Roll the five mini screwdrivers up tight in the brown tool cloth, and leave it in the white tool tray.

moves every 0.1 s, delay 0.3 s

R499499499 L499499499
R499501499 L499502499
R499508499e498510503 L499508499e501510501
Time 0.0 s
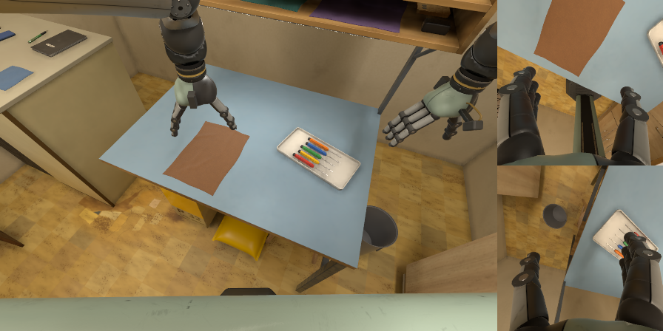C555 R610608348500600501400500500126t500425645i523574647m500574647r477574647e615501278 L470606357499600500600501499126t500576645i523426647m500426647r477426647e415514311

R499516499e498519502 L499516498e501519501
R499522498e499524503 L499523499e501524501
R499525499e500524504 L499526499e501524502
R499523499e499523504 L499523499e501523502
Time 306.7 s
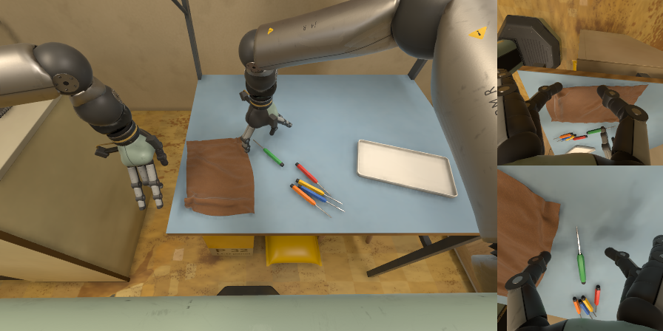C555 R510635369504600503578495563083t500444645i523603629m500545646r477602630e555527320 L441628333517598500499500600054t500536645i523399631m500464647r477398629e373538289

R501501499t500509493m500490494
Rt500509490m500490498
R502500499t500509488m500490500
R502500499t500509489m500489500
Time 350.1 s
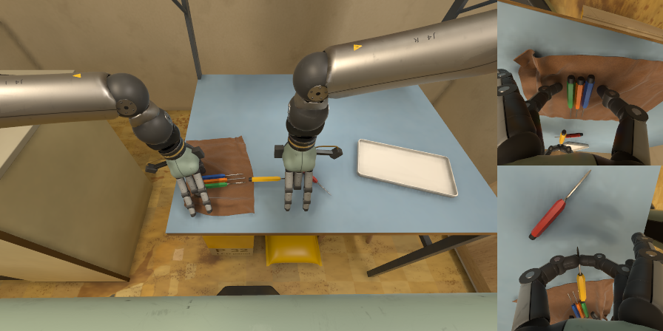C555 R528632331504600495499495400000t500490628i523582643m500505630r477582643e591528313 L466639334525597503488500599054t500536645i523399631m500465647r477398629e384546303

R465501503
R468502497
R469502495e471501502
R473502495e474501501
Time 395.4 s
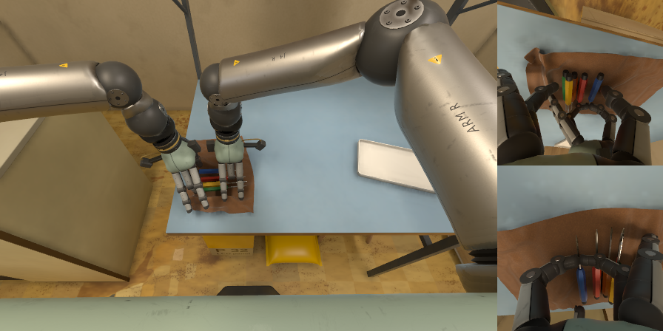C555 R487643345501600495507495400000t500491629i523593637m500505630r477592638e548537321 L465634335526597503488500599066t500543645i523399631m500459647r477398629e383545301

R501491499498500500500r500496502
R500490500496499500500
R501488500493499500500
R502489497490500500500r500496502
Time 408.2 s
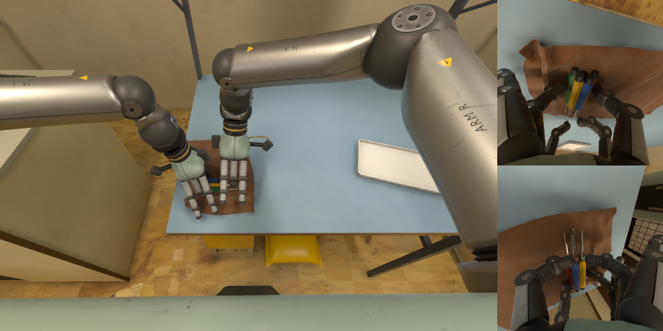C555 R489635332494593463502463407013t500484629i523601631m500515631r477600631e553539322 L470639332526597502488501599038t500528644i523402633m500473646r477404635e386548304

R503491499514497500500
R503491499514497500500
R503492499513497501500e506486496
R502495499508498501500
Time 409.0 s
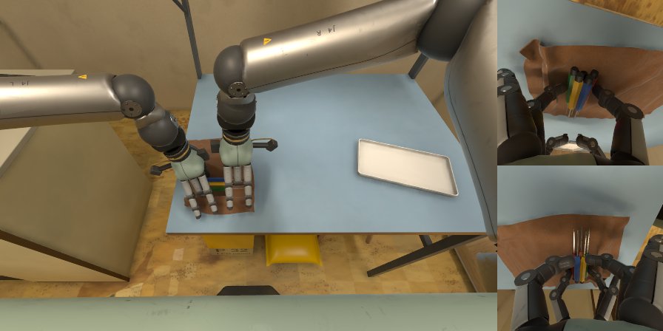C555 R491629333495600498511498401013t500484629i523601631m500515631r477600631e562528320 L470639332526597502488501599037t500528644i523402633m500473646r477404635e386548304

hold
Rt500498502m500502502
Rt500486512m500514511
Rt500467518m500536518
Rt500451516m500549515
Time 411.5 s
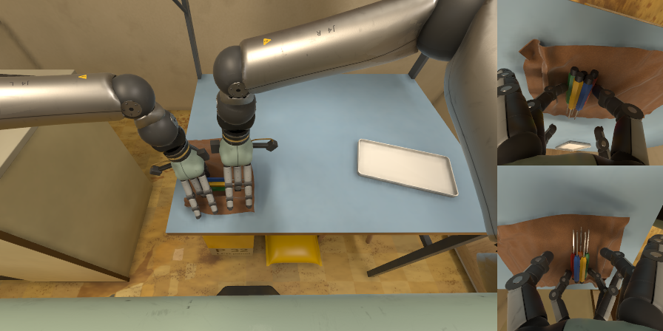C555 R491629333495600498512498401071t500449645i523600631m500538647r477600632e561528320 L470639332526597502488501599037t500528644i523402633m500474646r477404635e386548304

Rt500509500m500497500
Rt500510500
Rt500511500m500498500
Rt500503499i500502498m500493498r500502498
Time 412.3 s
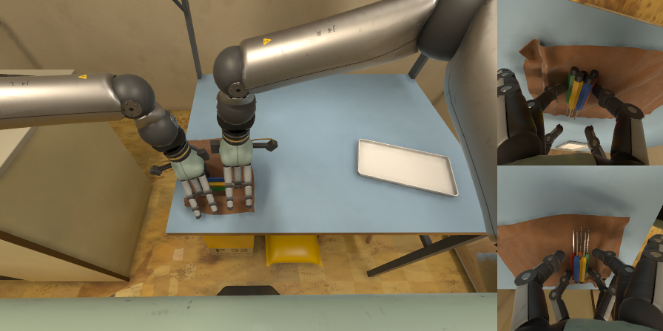C555 R491629333495600498512498401040t500467645i523600632m500525646r477600632e561528320 L470639332526597502488501599037t500528644i523402633m500474646r477404635e386548304

Rm500505501r500504496
Ri500504496
Ri500504496
Ri500507494r500504496
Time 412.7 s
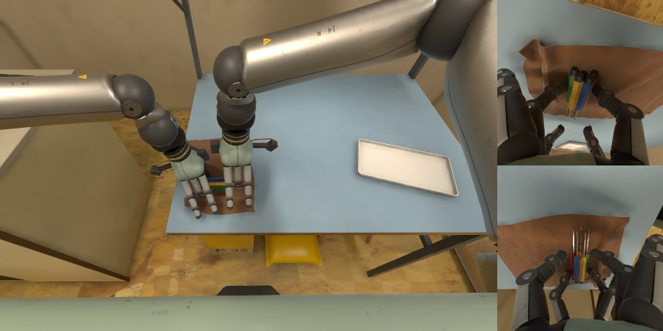C555 R491629333495600498512498401037t500470645i523598633m500525646r477599633e561528320 L470639332526597502488501599037t500528644i523402633m500474646r477404635e386548304

hold
Ri500504496
hold
Rr500504496
Rr500506494
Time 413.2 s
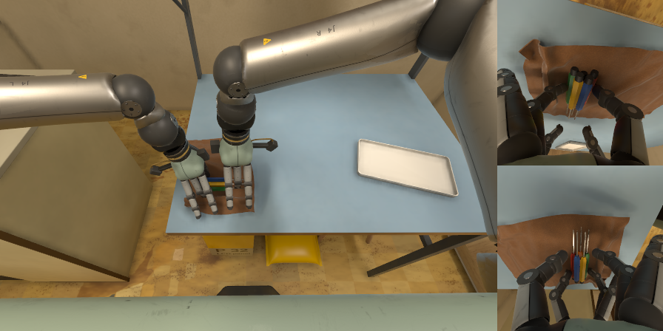C555 R491629333495600498512498401037t500472645i523603629m500526646r477598633e561528320 L470639332526597502488501599037t500528644i523402633m500474646r477404635e386548304

hold
hold
Rr500504496
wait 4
Rr500504496
R500501499
R500505498
R500507498
R500508498r500504496
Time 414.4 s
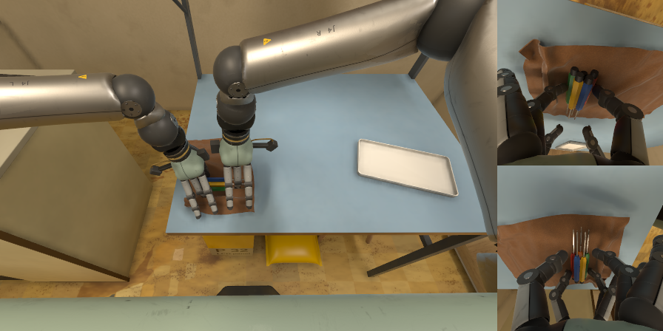C555 R491629333495600498512498401037t500472645i523602629m500526646r477598633e561528320 L470639332526597502488501599037t500528644i523402633m500474646r477404635e386548304

R500508498
R500508498
R500507499
R501506499r500504496
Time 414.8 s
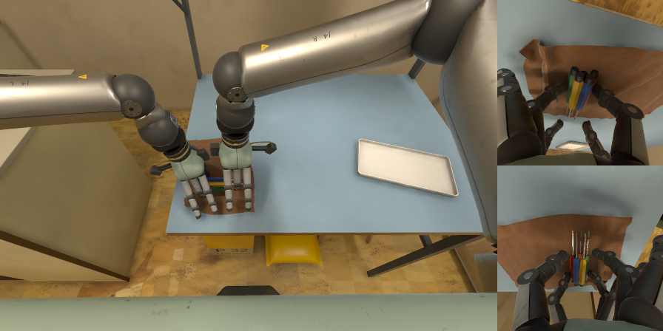C555 R491631333495600498512498401037t500472645i523602629m500526646r477598633e561529320 L470639332526597502488501599037t500528644i523402633m500474646r477404635e386548304

R501505499
R501506499
R500506499
R500506499r500504496
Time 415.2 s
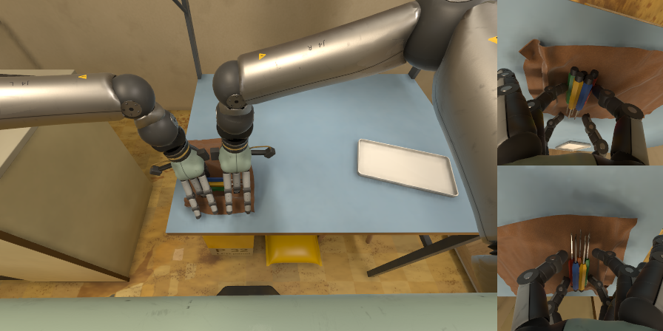C555 R490635333495600498512498401037t500472645i523602629m500526646r477598633e560532321 L470639332526597502488501599037t500528644i523402633m500474646r477404635e386548304

R500504499
hold
hold
hold
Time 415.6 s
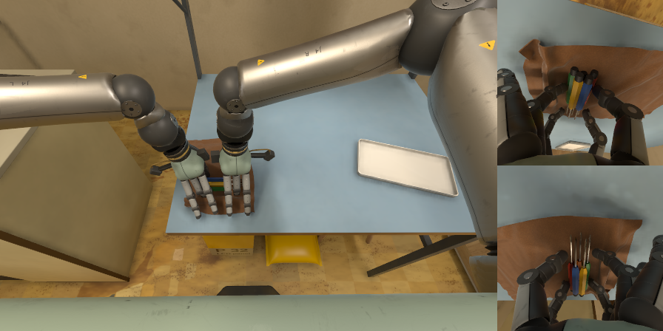C555 R490638333495600498512498401037t500472645i523602629m500526646r477598634e559534321 L470639332526597502488501599037t500528644i523402633m500474646r477404635e386548304

R501499500t500503500m500498500r500505495
R501499501t500505499i500499501m500492498r500504496
R501499501t500501500i500501500m500499500r500505495
R501500501t500503500i500500501m500496500
R501500501t500500501m500502501
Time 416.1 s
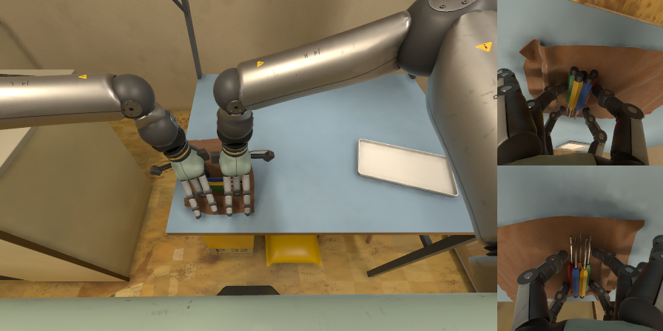C555 R490639333495600498512498401036t500472645i523602629m500526646r477597634e559534321 L470639332526597502488501599037t500528644i523402633m500474646r477404635e386548304

Ri500499500
R501499500
R500499501i500502498
R500499501
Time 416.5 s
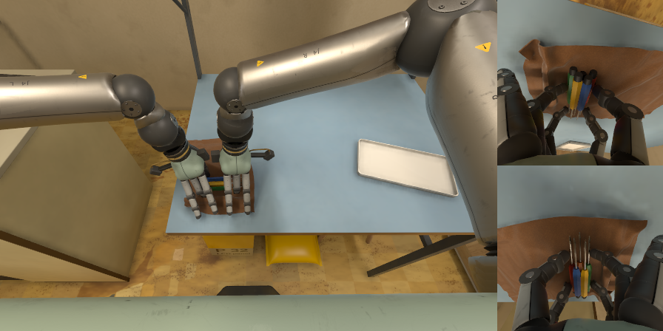C555 R490639334495600498512498401030t500475645i523602630m500523646r477598633e559534321 L470639332526597502488501599037t500528644i523402633m500474646r477404635e386548304

R501499501
hold
R501499501i500504497
hold
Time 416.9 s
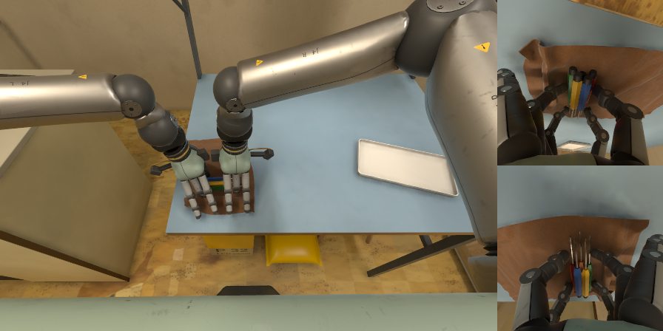C555 R490639334495600498512498401032t500474645i523600632m500524646r477598633e559534321 L470639332526597502488501599037t500528644i523402633m500474646r477404635e386548304

Ri500502498
hold
hold
R501500498t500497499m500503500 Li500497497r500498498
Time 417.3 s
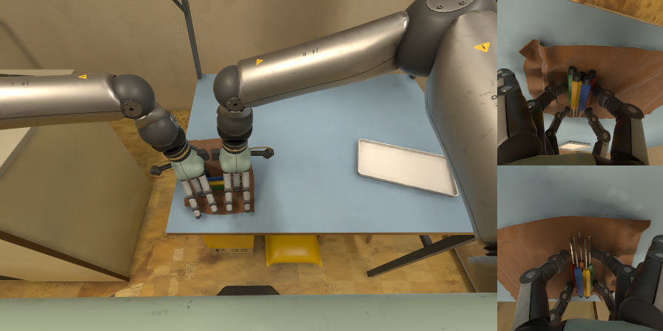C555 R490639335495600498512498401032t500474645i523603629m500524646r477598633e559534321 L470639332526597502488501599037t500528644i523402633m500474646r477404635e386548304

Rt500496499m500504500 Lt500502500i500496496m500498500
R501499498t500496500 Lt500505500m500495500r500497498
Li500496496m500494500
Li500493494
Lr500496497
Li500496496r500496497
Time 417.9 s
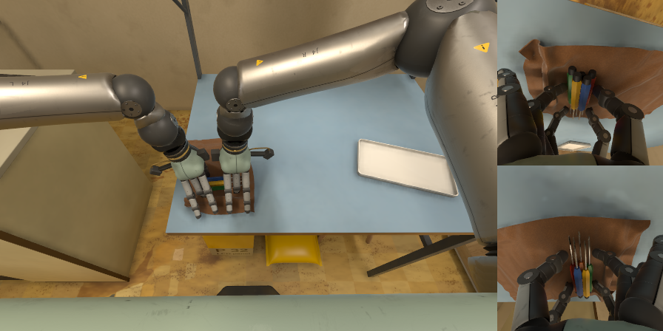C555 R490639335495600498512498401038t500471645i523603629m500527646r477598633e559534321 L470639332526597502488501599040t500529645i523402633m500472646r477406636e386548304

Lr500496497
Lr500496496
Li500496497
Li500496496
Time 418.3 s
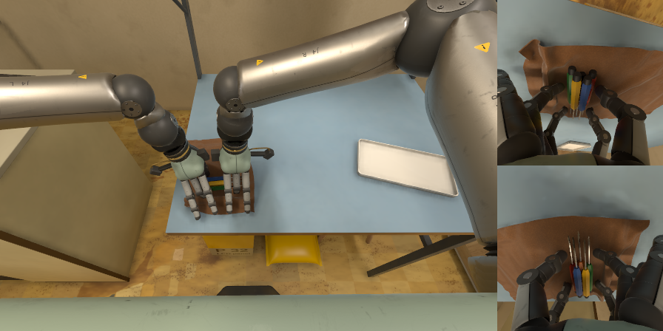C555 R490639335495600498512498401040t500470645i523603629m500528646r477598633e559534321 L470639332526597502488501599047t500533644i523397629m500468646r477401633e386548304

Li500496496
Li500496497
R500494499 L501493499
R500488499 L501487499
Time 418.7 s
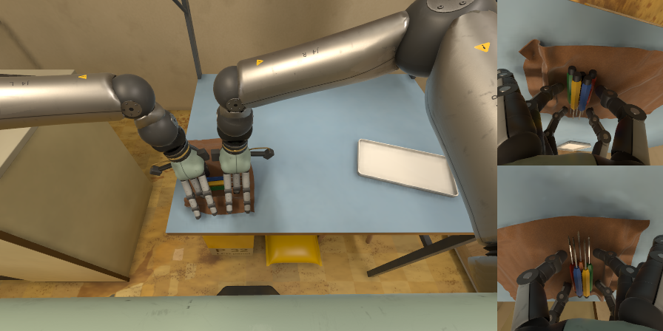C555 R490639335495600498512498401040t500470645i523603629m500528646r477598633e559534321 L470639332526597502488501599048t500533644i523400631m500468646r477398629e386548304

R501484499 L501485498i500499499
R502484498500499500500 L500485498
R503486497500497500500 L499486497501502500500
R506488496500495500500 L497488495501505501500
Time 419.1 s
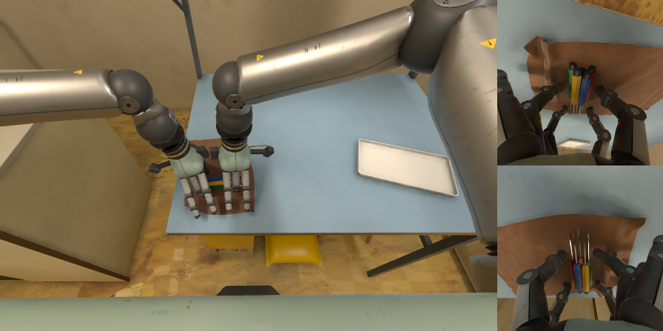C555 R490637335495600498512498401040t500470645i523603629m500528646r477598633e559533321 L470636332526597502488501599048t500533644i523397629m500468646r477398629e386547304

R510490493501490500500 L493490491501510501500
R514492489501484499500 L491491487501516501500e495491494
R515493487502482499500 L489493484501518501500
R516493488502482500500 L489493484502518501500
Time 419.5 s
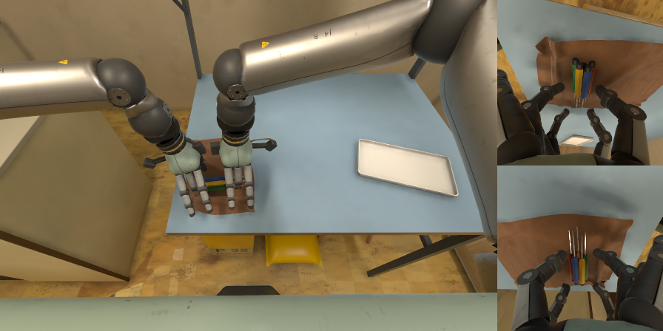C555 R491630334495600498518499402040t500470645i523603629m500528646r477598633e561529320 L469630331525597502494499600048t500533644i523397629m500468646r477398629e385544303

R516494488501482500500 L489494484501518502500
R514494488501482499500 L490494486501518502500
R510496488502482499500e504490496 L494497487501518501500
R506498489502481500500e501491496 L498499489502519501500
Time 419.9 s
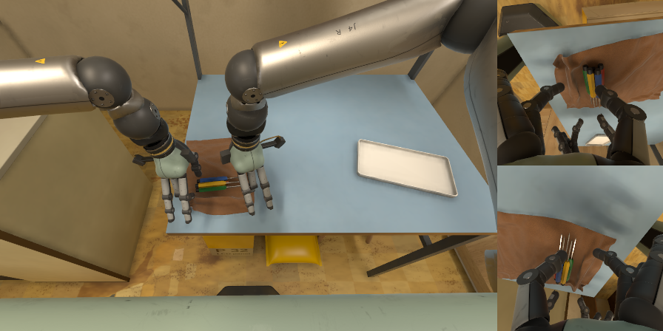C555 R498628329496600499543501410040t500470645i523603629m500528646r477598633e566525319 L463628325524597498520497598048t500533644i523397629m500468646r477398629e381541299

R503500490502482500500 L500500490502518502500
R503501491502482499500 L501501491501518502500
R502501491502482499500 L503501491501518501500
R501501491501482500500 L503501491502518501500
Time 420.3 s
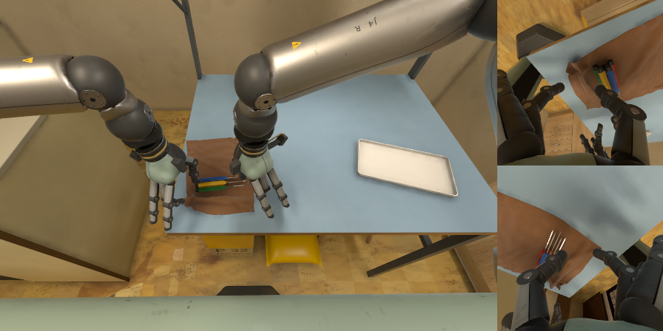C555 R501626324497600501567503426040t500470645i523603629m500528646r477598633e569520317 L461627320521598494547496588048t500533644i523397629m500468646r477398629e379539297

R501501490501482500500 L502501490502518501500e507494505
R502501490502482500500 L502501491502518502500
R502501490502482500500 L502501491501518502500
R502501490502482500500 L502501491501518501500
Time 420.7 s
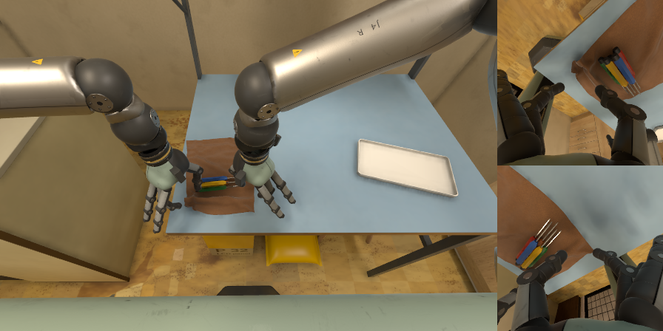C555 R501627321498600503582504443040t500470645i523603629m500528646r477598633e568519316 L461627316517598491566495575048t500533644i523397629m500468646r477398629e382539299

R502501490502481499500 L502502491502518501500
R501501490502481499500 L502502490502518501500
R501501490502482500500e497495498 L502501490502518501500
R502501491502483500500 L502501491501518501500e511489506
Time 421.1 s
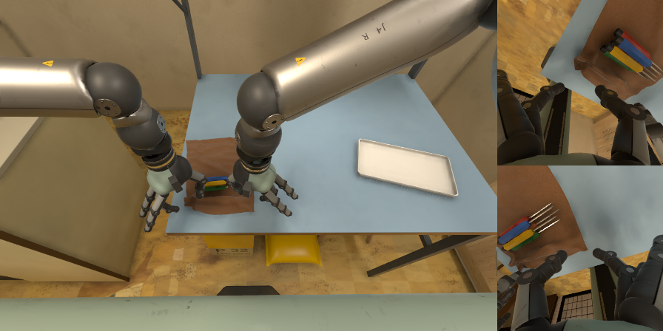C555 R502628317497600505596505472040t500470645i523603629m500528646r477598633e567517316 L461628312512599489586495551048t500533644i523397629m500468646r477398629e385536302

R502500490501482500500 L502501490501518502500e513484507
R502500491501483500500 L502501491502517502500e511488506
R502501494501489500500 L502501494501510501500
L501500497500503500500
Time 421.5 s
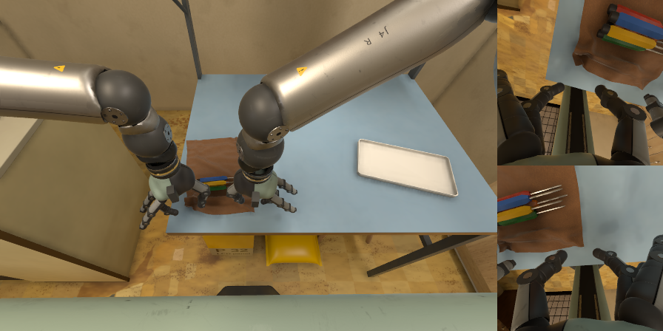C555 R502629313496600507600504499040t500470645i523603629m500528646r477598633e566515315 L462629309507599488597496525048t500533644i523397629m500468646r477398629e388534304

hold
hold
hold
R497502501501502499500t500502500m500499500 L502501505498504500500t500499500m500501500
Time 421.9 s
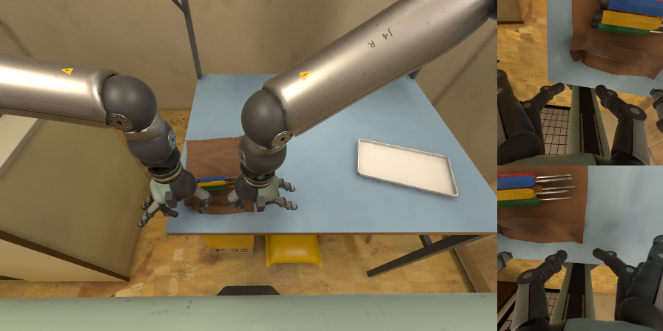C555 R502629311495600508599504513040t500470645i523603629m500528646r477598633e566514315 L462630307505599489599497512048t500533644i523397629m500468646r477398629e391531306

R492506502502503499500t500505500m500495500 L503504511497508501500t500495500m500505500
R490508503503503499500 L502506514496510501500t500492500m500508500
R491508503503503499500t500505500m500495500 L502507514496510501500t500496500m500506500
R493507501502502500500t500507498i500498501m500491498r500504496 L503507513496509501500t500496500m500504500
